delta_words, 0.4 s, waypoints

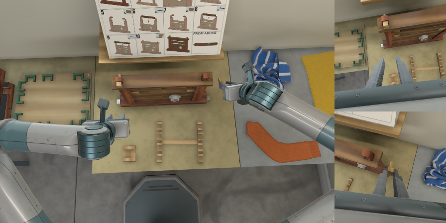R 227 825 297, -19 87 45, 97 11 21, 17. L -179 774 157, -2 91 42, 100 0 4, 34. Base. Camera 1110, 0 97 23, 100 0 0

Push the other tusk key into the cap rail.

R left 42 up 37 near 45 tipaway 21 cw 10 tipright 4 close 17 L right 0
